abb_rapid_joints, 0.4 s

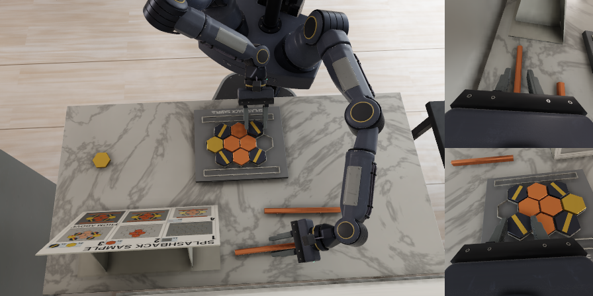R joints -14 60 42 125 52 -64 117, 395 112 56, 66 34 -67, 46 -89 0, 49. L joints 32 74 44 26 -9 70 96, 731 310 54, 40 -67 -62, -86 -52 0, 33. Torso joints 537. Base. Camera 897 208 1091, -34 -15 -93, -41 91 1
T_ROB_R: MoveAbsJ [-13.9,59.5,42.0,125.1,52.2,-63.7,117.1], vmax, fine, tool0;
T_ROB_R: g_MoveTo 48.5;
T_ROB_L: MoveAbsJ [31.7,74.1,43.7,25.9,-9.2,70.4,95.5], vmax, fine, tool0;
T_ROB_L: g_MoveTo 33.5;
Set_torso [537.0];
Set_base [0.0,0.0,0.0];

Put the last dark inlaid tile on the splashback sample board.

T_ROB_R: MoveAbsJ [-13.8,59.9,41.8,125.2,51.6,-63.8,117.4], vmax, fine, tool0;
T_ROB_R: g_MoveTo 38.6;
Set_base [0.0,0.1,0.0];
